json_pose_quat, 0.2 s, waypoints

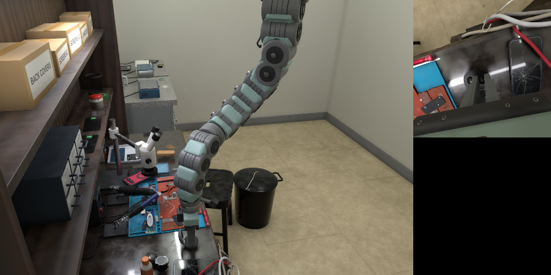R 432 139 30, 0 0 -100, 8 100 0, 13. Base. Camera 546 987 856, -18 -88 -44, -98 20 0
{"arm": {"position": [0.432, 0.139, 0.030], "rotation": [0.001, -0.039, -0.999, 0.001], "gripper": 0.013}, "base": [0.000, 0.000, 0.000]}

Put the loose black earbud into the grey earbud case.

{"arm": {"position": [0.432, 0.138, 0.030], "rotation": [0.001, -0.040, -0.999, 0.002], "gripper": 0.018}}
